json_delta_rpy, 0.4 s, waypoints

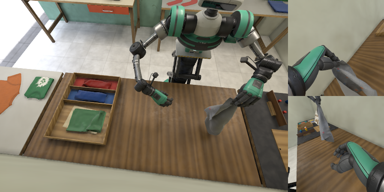R 470 -195 211, -42 58 -70, 77 63 5, 28, tips 15 25 124, 21 68 125, 4 68 125, -13 69 121, -27 71 109. L 557 101 388, 35 -27 -90, -78 45 -43, 0, tips 14 -43 125, 22 -54 127, 8 -52 127, -12 -47 122, -27 -49 110. Base. Camera 886 -318 962, -48 -5 -88, -11 99 1

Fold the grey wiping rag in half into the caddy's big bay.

{"right": {"position": {"x": -14.0, "y": -9.6, "z": 6.2}, "rotation": {"roll": 3.0, "pitch": 3.9, "yaw": 4.1}, "thumb": {"thumb_x": 0.0, "thumb_y": -0.2, "thumb_z": 0.1}, "index": {"index_x": 0.1, "index_y": 0.4, "index_z": -0.1}, "middle": {"middle_x": 0.0, "middle_y": 0.2, "middle_z": -0.3}, "ring": {"ring_x": 0.0, "ring_y": 0.1, "ring_z": 0.0}, "little": {"little_x": -0.2, "little_y": -0.7, "little_z": 0.0}}, "left": {"position": {"x": -41.2, "y": -24.0, "z": 28.3}, "rotation": {"roll": 1.1, "pitch": 2.0, "yaw": -6.8}, "thumb": {"thumb_x": 5.3, "thumb_y": -36.9, "thumb_z": -18.1}, "index": {"index_x": -2.4, "index_y": 22.1, "index_z": -10.6}, "middle": {"middle_x": -3.7, "middle_y": 13.9, "middle_z": -7.6}, "ring": {"ring_x": 0.0, "ring_y": -0.5, "ring_z": 0.0}}, "base": {"forward": 0.0, "left": -0.1, "turn_left": 0.0}}
